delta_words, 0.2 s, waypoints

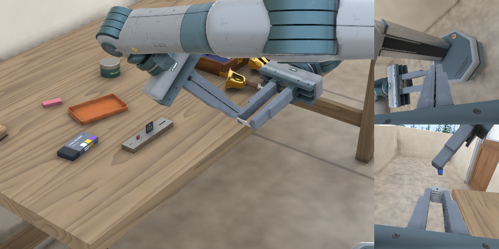R 118 641 1060, -67 21 -71, -73 0 68, 23. L 79 593 1014, 76 65 7, -52 66 -54, 0. Camera 808, 0 52 85, 100 1 0

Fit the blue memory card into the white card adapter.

R right 0 tipaway 0 close 23 L right 11 down 13 away 8 tipaway 0 close 1
